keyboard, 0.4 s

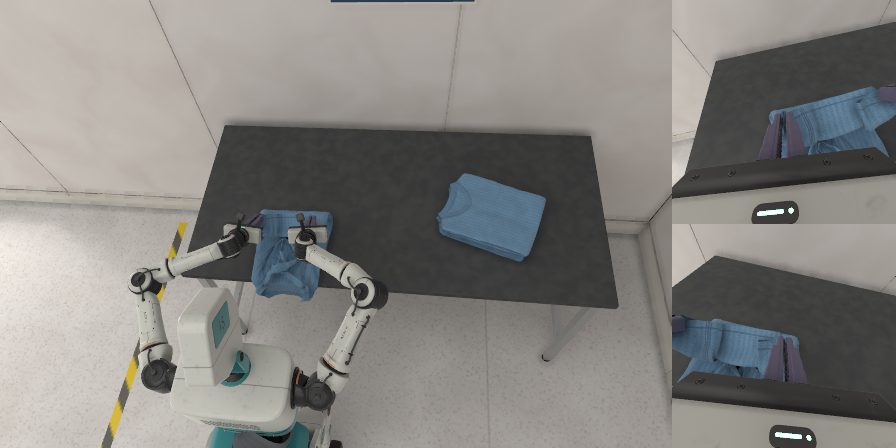R -236 1593 971, 0 62 79, 100 0 -1, 4. L -437 1592 986, 17 62 77, 98 0 -22, 8. Base. Camera 2553, -8 86 51, 100 9 0

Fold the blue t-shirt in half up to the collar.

R> x2 B -68 0 0.1
